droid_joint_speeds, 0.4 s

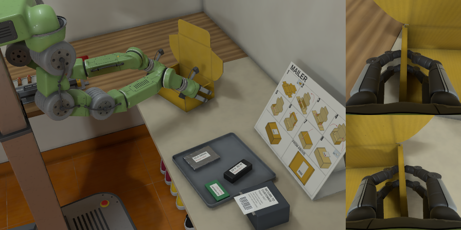R joints -14 -15 63 42 8 -49 109, 657 -66 37, 74 12 -67, 18 -98 2, 6, tips 19 -14 143, 18 8 141, -18 9 141, -18 -13 142. L joints -13 -30 69 52 -9 -60 141, 597 165 36, 70 18 -69, 24 -97 -1, 3, tips 19 11 143, 18 -9 143, -18 -9 143, -18 10 143. Torso joints 700. Base. Camera -62 -1528 1134, 29 75 -59, 90 -42 -10

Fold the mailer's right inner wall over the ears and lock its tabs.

[-0.02, -0.10, 0.14, 0.08, 0.03, -0.16, 0.06, 1.00, 0.000, 0.010, 0.001, 0.000, -0.016, -0.005, 0.000, -0.017, -0.005, 0.000, 0.010, -0.001, -0.01, -0.02, 0.06, 0.02, 0.06, -0.11, 0.02, 1.00, 0.000, 0.000, 0.000, 0.000, 0.000, 0.000, 0.000, 0.000, 0.000, 0.000, 0.000, 0.000, 0.002, 0.001, 0.000, 0.001]
